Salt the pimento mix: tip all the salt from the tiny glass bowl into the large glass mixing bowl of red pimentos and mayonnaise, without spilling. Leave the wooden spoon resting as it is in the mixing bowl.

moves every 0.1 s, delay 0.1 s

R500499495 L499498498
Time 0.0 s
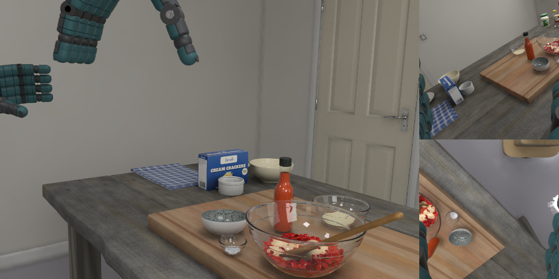C510 R469490416501600500401501516156t500404681i543593684m514593684r486593684l457593684e501420340 L381516520599508507504533406156t500597680i543407683m514407683r486407683l457407683e298523434

R501498496
R503497498501499500500
R506497503502497501500
R510497508503496503500e510518504
R515497512504495504500e514527506
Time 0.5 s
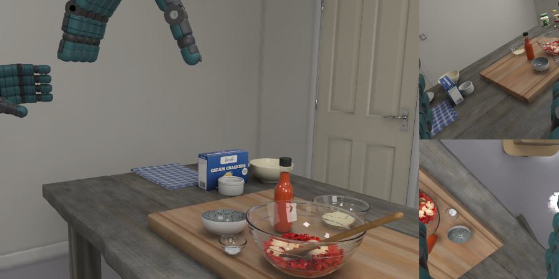C510 R471489419498600502401498512156t500404681i543593684m514593684r486593684l457593684e503423340 L381516519599508507504533406156t500597680i543407683m514407683r486407683l457407683e298523434

R518498515505493504500e515532508
R521499516505493504500e514535510
R522502517505493505500
R523506516505492505500
R522511516504492505500
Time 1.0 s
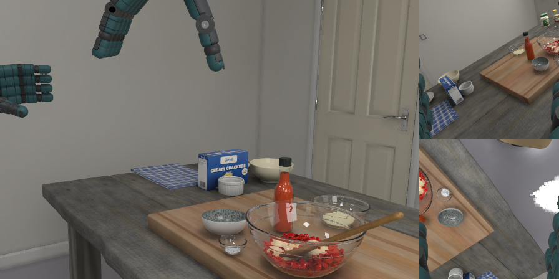C510 R482491431487599509401487498156t500404681i543593684m514593684r486593684l457593684e510441345 L382516520599508507504533406156t500597680i543407683m514407683r486407683l457407683e298523433

R519514515503492505500
R516517514502492506500
R512519512502493505500
R507519510501494505500
R504517507500495504500
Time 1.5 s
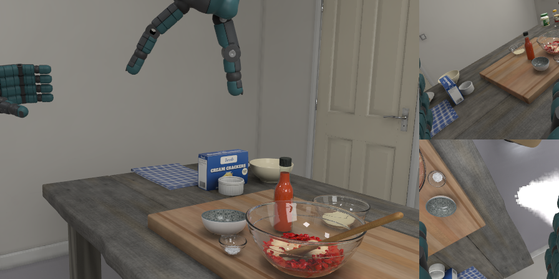C510 R491501439474596510404476484156t500404681i543593684m514593684r486593684l457593684e513464354 L382516520599508507504533406156t500597680i543407683m514407683r486407683l457407683e298524433

R502514505500496503500
R500510503500497502500
R499504501
hold
hold
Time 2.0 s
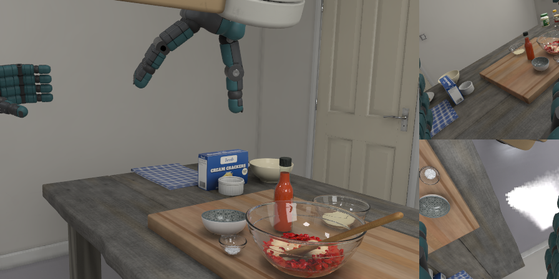C510 R492506442470595508406472480156t500404681i543593684m514593684r486593684l457593684e512472358 L381516520599508507504533406156t500597680i543407683m514407683r486407683l457407683e298524433

hold
hold
hold
R498497496
hold
R498497496
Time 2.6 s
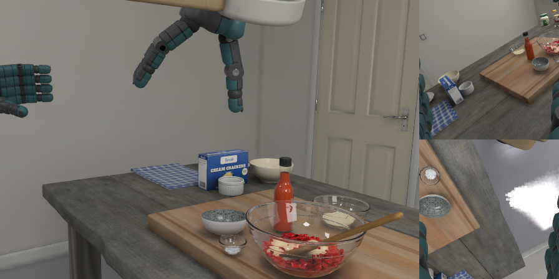C510 R492505441470595508406472480156t500404681i543593684m514593684r486593684l457593684e512471358 L382516520599508507504533406156t500597680i543407683m514407683r486407683l457407683e298523433

hold
hold
R499500498500499500500
R502507500501497498500t500506500i500494500m500494500r500494500l500494500
R506517503502494495500t500511500i500489500m500489500r500489500l500489500
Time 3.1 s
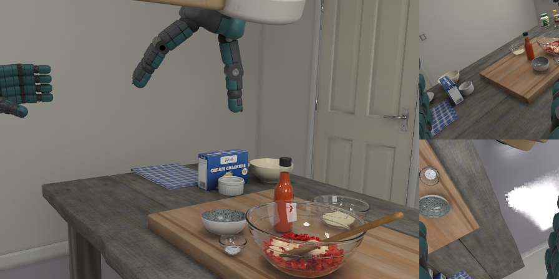C510 R492507441471595508406473478156t500405681i543592684m514592684r486592684l457592684e512472358 L381516519599508507504533406156t500597680i543407683m514407683r486407683l457407683e298523433

R509526505502492493500t500511500i500489500m500489500r500489500l500489500
R512532507502491492500t500510499i500489500m500489500r500489500l500489500
R515538509503489490500t500509499i500489500m500489500r500489500l500489500
R516544511503487488500t500510499i500489499m500489499r500489499l500489499
R517549512502486487500t500510499i500490499m500490499r500490499l500490499
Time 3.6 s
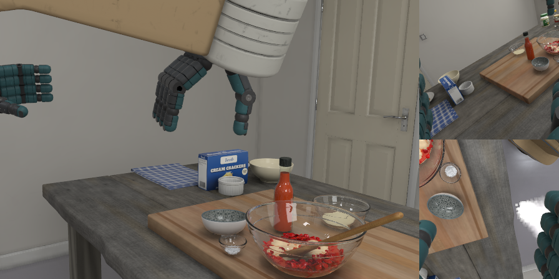C510 R500526446484598507410489459127t500420681i543574684m514574684r486574684l457574684e508488363 L382516519599508507504533406156t500597680i543407683m514407683r486407683l457407683e298524433

R517550513502485486500t500511500i500489500m500489500r500489500l500489500
R515546513501486486500t500511500i500495500m500495500r500495500l500495500
R513540511500487487500t500510500i500494500m500494500r500494500l500494500
R510534509498489488500t500504500i500496500m500496500r500496500l500496500
R507528508497491489500t500504500
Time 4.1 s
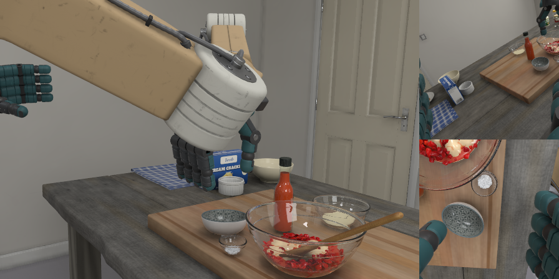C510 R509551453504600505423506437104t500433681i543563683m514563683r486563683l457563683e498508371 L381516520599508507504533406156t500597680i543407683m514407683r486407683l457407683e298524433

R504520506497493491500t500506500i500497500m500497500r500497500l500497500
R503514504498495493500t500502500i500499500m500499500r500499500l500499500
R501507501499498496500t500504500i500498500m500498500r500498500l500498500
Rt500499500i500501500m500501500r500501500l500501500
R499497499500500499500
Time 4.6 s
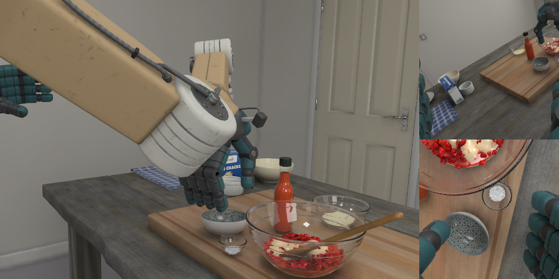C510 R510558455513599501429510431098t500436681i543561683m514561683r486561683l457561683e492515375 L381516520599508507504533406156t500597680i543407683m514407683r486407683l457407683e298524433

Rt500499500i500501500m500501500r500501500l500501500
R499498499
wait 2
R499498499
hold
R499498500
hold
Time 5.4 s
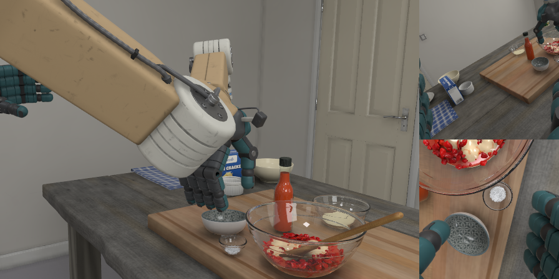C510 R511558455513599501429510431100t500436681i543561683m514561683r486561683l457561683e491515375 L381516519599508507504533406156t500597680i543407683m514407683r486407683l457407683e298524433

R499497499
hold
R499502497499500499500t500505500i500494500m500494500r500494500l500494500
R500512495497501499500t500510500i500489500m500489500r500489500l500489500
R501521493494501498500t500511500i500488500m500488500r500488500l500488500
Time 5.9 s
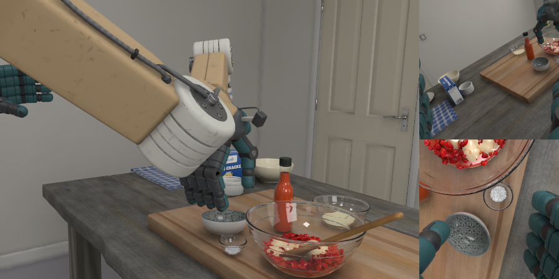C510 R511559455514599500429510430096t500437681i543559684m514559684r486559684l457559684e490516376 L381516519599508507504533406156t500597680i543407683m514407683r486407683l457407683e298524433

R502526493493501497500t500502500i500499500m500499500r500499500l500499500
R502528494493501497500t500512499i500496500m500496500r500496500l500496500
R503529494494501498500t500504500i500497500m500497500r500497500l500497500
R503526494496501498500t500505500
R503522495497501499500t500509499i500495500m500495500r500495500l500495500
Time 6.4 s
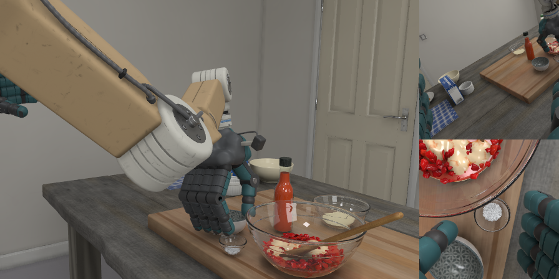C510 R513575452517598487428504431076t500448680i543550684m514550684r486550684l457550684e483523380 L381516520599508507504533406156t500597680i543407683m514407683r486407683l457407683e298524433

R502517496t500501500i500499500m500499500r500499500l500499500
R502512497500500499500
R500507497500500499500
R499502498
hold
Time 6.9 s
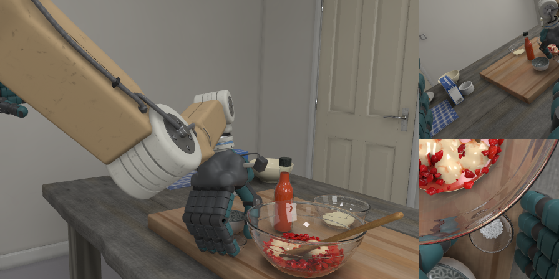C510 R514583450518597485427502431072t500450680i543548684m514548684r486548684l457548684e481524380 L381516519599508507504533406156t500597680i543407683m514407683r486407683l457407683e298524433

hold
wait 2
Rt500506500i500494500m500494500r500494500l500494500
Rt500511500i500489500m500489500r500489500l500489500
Rt500512500i500488500m500488500r500488500l500488500
Rt500512500i500489500m500489500r500489500l500489500
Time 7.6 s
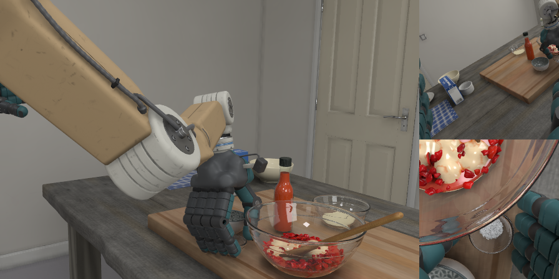C510 R514583451518597485427503431057t500456681i543539684m514539684r486539684l457539684e481524380 L381516519599508507504533406156t500597680i543407683m514407683r486407683l457407683e298524433

Rt500503500i500499500m500499500r500499500l500499500
Rt500504499i500499499m500499499r500499499l500499499
R499495500
R497488501t500507498i500496499m500496499r500496499l500496499
R495480501501501500500t500507499m500495500r500495500
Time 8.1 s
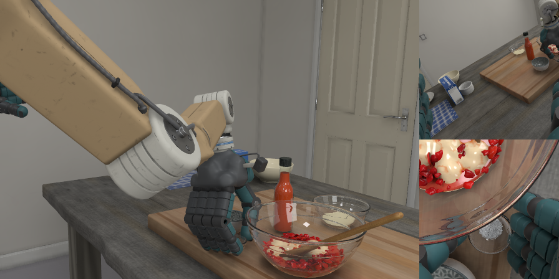C510 R514582451518597485427503431051t500460680i543537683m514537683r486537683l457537683e481524380 L382516520599508507504533406156t500597680i543407683m514407683r486407683l457407683e298524433

R493474500502501501500t500508499i500495500l500495500
R492470497504501503500
R491466492507501506500t500509498
R494466489510503508500i500496499m500496499r500496499l500496499
R499468487513505510500
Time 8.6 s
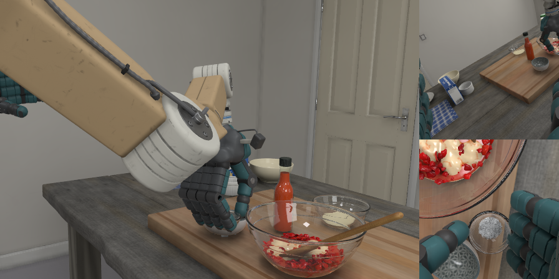C510 R510566450511599495425505434049t500461680i543536684m514536684r486536684l457536684e490518372 L381516519599508507504533406156t500597680i543407683m514407683r486407683l457407683e298524433

R506472489516507511500
R513475493517509512500
R516480495516510511500
R517485496514509510500
R514490496511508508500
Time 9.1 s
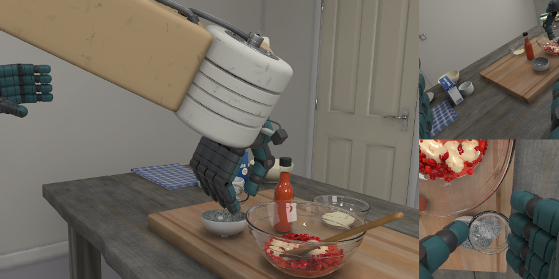C510 R517556447495597523415507448049t500461680i543536684m514536684r486536684l457536683e506498350 L382516519599508507504533406156t500597680i543407683m514407683r486407683l457407683e298523433

R511493496509506506500
R507495497506504503500
hold
hold
R499498498
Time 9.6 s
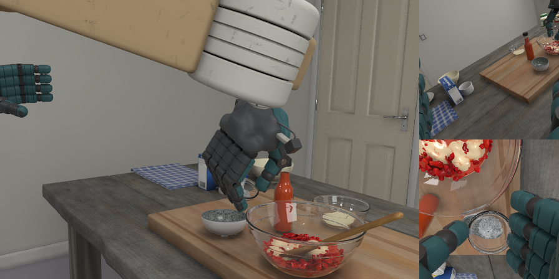C510 R520554447491594531411507454049t500461680i543536684m514536684r486536684l457536683e508491344 L381516519599508507504533406156t500597680i543407683m514407683r486407683l457407683e298523434

hold
hold
hold
R504497497503502502500
R509496496507505505500
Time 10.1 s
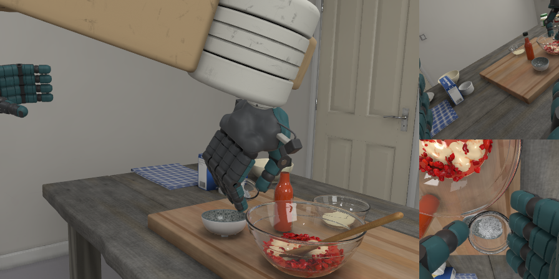C510 R521554446490594533411506455049t500461680i543536684m514536684r486536684l457536683e509490343 L382516519599508507504533406156t500597680i543407683m514407683r486407683l457407683e298523433

R515495494511508507500
R519495492514511508500
R523497491518514510500
R524499491521516511500
R523501490523517510500
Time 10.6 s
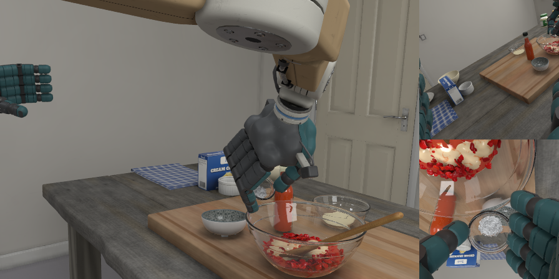C510 R531554444486579560403500476049t500461680i543536683m514536684r486536684l457536683e510478330 L381516519599508507504533406156t500597680i543407683m514407683r486407683l457407683e298523433

R519503491523517509500
R514504490522516508500
R510503491520515507500
R507502491519513506500
R503500492518511505500
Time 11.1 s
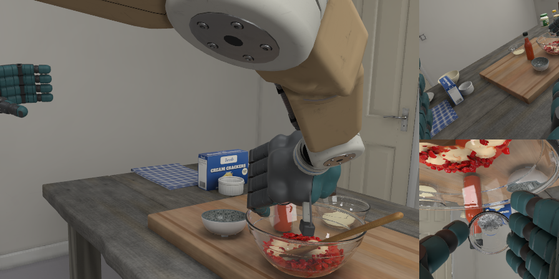C510 R539556441497549587401490502049t500461680i543536683m514536683r486536683l457536683e505485318 L381516519599508507504533406156t500597680i543407683m514407683r486407683l457407683e298523434

R499498493518510504500
R496496494519508502500
R494494493519507498500
R493493493519507495500
R492492492518507494500
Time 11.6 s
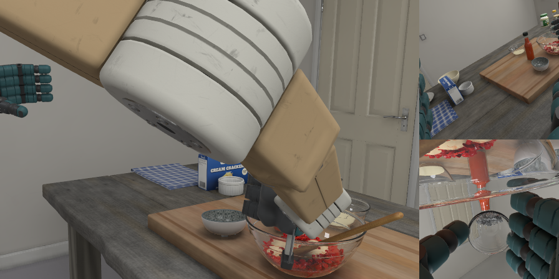C510 R538554438510518598402487512049t500461680i543536683m514536683r486536683l457536683e497500311 L381516519599508507504533406156t500597680i543407683m514407683r486407683l457407683e298523434

R492492492518508493500
R492492492517509493500
R493493493515509494500
R494495494511508495500
R495496495508506496500
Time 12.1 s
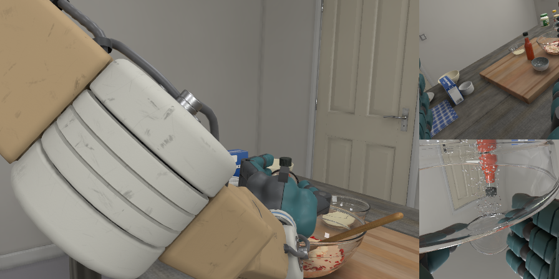C510 R535551435525489596403493524049t500461680i543536683m514536683r486536683l457536683e486515309 L381516519599508507504533406156t500597680i543407683m514407683r486407683l457407683e298523434

R496497497505503498500
hold
hold
R499497499
hold
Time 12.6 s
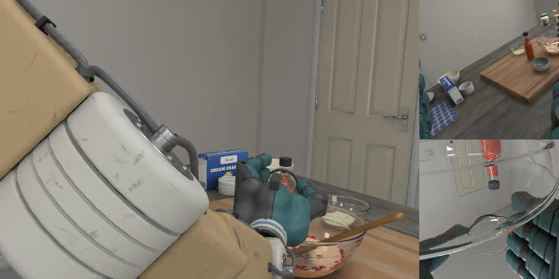C510 R535551434527485595404493527049t500461680i543536683m514536683r486536683l457536683e484517309 L382516519599508507504533406156t500597680i543407683m514407683r486407683l457407683e298523434

hold
R500499501496498501500
R502499503492494503500
R504500505488491506500
R505502507484490507500
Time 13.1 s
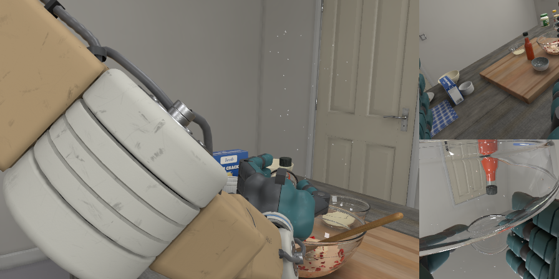C510 R536552436521496598402491520049t500461680i543536683m514536683r486536683l457536683e489511309 L381516519599508507504533406156t500597680i543407683m514407683r486407683l457407683e298523434

R505502507481490507500
R504502506480491506500
R504502505480492505500
R502500504481492502500
R500498503482492499500
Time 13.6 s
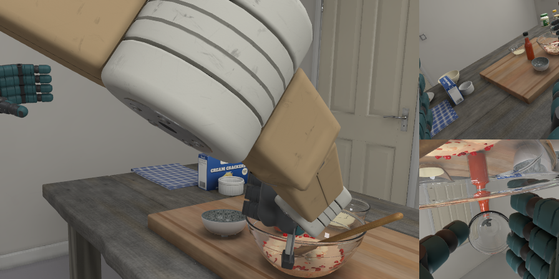C510 R539556440504532595401486508049t500461680i543536683m514536683r486536683l457536683e501493314 L382516519599508507504533406156t500597680i543407683m514407683r486407683l457407683e298523434

R498497502482492497500
R495495502481490496500
R491492503479487494500
R488490504478485492500
R483491505476483490500
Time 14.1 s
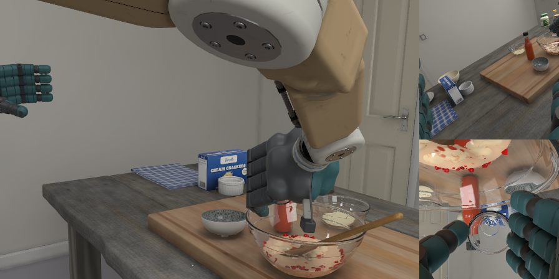C510 R536555443490563577401496490049t500461680i543536683m514536683r486536683l457536683e508479323 L382516519599508507504533406156t500597680i543407683m514407683r486407683l457407683e298523434

R477492505474481489500
R471494506474480487500
R467497507474481486500
R464503507474482484500
R463508507475482484500
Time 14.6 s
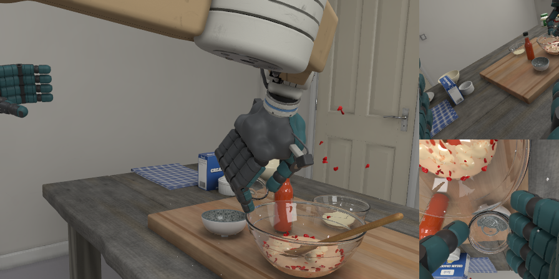C510 R522555446490593534410507456049t500461680i543536683m514536683r486536683l457536683e509489342 L382516519599508507504533406156t500597680i543407683m514407683r486407683l457407683e298523433

R465515507475483485500
R470521506476485486500
R479527509479489487500
R489530510482492489500
R497533508486495492500 L499498498
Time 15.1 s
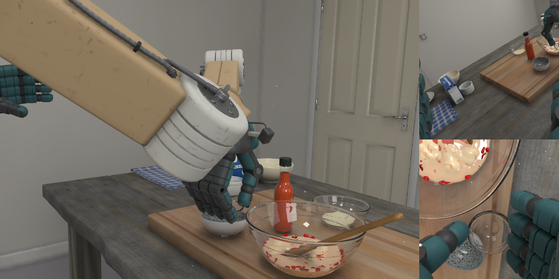C510 R512567450511599495425505434049t500461680i543536683m514536683r486536683l457536683e490518373 L381516520599508507504533406156t500597680i543407683m514407683r486407683l457407683e298524433

R502533506490497494500
R503530502495498496500
R501524499498498497500
R499518496
R498513497
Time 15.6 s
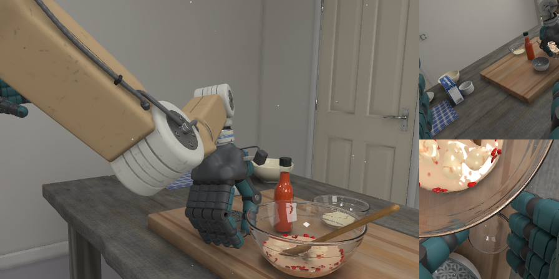C510 R514582451518597485427503432049t500461680i543536683m514536683r486536683l457536683e481524380 L382516519599508507504533406156t500597680i543407683m514407683r486407683l457407683e298524433

hold
hold
R498499499500500500500
hold
hold
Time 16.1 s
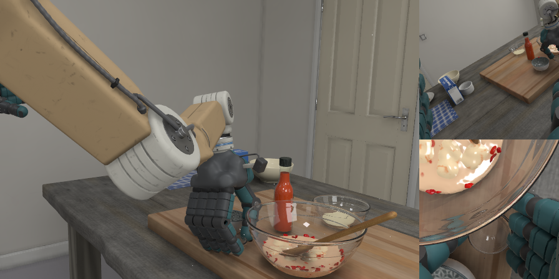C510 R514583451518597485427503431049t500460680i543536683m514536683r486536683l457536683e481524380 L382516520599508507504533406156t500597680i543407683m514407683r486407683l457407683e298524433

hold
hold
Rt500506499i500498500m500498500r500498500l500498500
Rt500501500i500499500m500499500r500499500l500499500
Rt500499500i500501500m500501500r500501500l500501500
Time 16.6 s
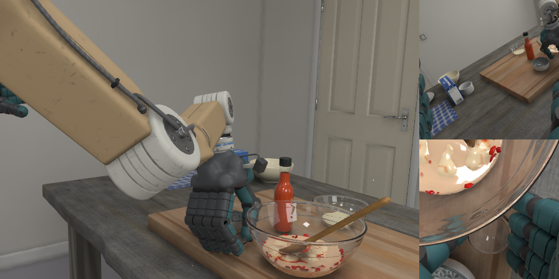C510 R514583451518597485427503431050t500460680i543536684m514536684r486536684l457536684e481524380 L382516520599508507504533406156t500597680i543407683m514407683r486407683l457407683e298524433

Rt500499500i500502500m500502500r500502500l500502500
Rt500498500i500503500m500503500r500503500l500503500
Rt500498500i500503500m500503500r500503500l500503500
Rt500492500i500508500m500509500r500508500l500509500
Rt500489500i500511500m500511500r500511500l500514500
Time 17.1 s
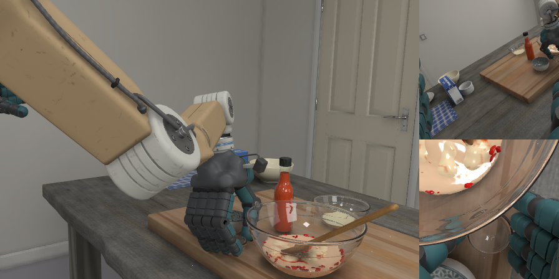C510 R514583451518597485427503431057t500457680i543540683m514540683r486540683l457540683e481524380 L382516520599508507504533406156t500597680i543407683m514407683r486407683l457407683e298524433

Rt500491500l500511500
Rl500506500
Rl500502500
hold
R498495499
